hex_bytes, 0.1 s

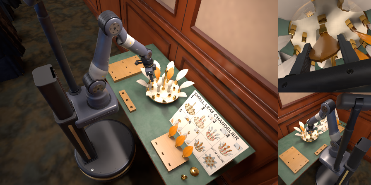R 104 935 901, 26 97 -1, 3 0 100, 48. Base. Camera 1096, 1 78 63, 100 -1 0

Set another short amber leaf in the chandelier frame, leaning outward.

814805867800800800BAA800800800
